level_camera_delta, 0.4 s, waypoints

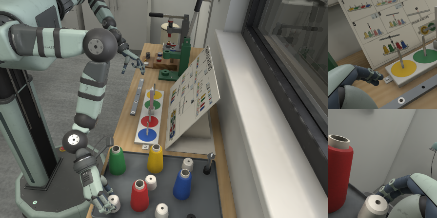R -109 631 352, 53 84 -11, 12 -20 -97, 30, tips 13 19 104, 20 62 105, 5 61 105, -8 34 49. L -117 591 1018, 3 86 -50, -100 7 7, 81, tips 13 11 103, 20 -89 104, 5 -89 105, -8 -34 56. Base. Camera 1430, 4 62 78, 100 -7 0

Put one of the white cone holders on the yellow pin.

R525427551500489500486t501516496i499490498m500493498r500501498 L500500500t500500500i500500500m500500500r500500500 B500500500
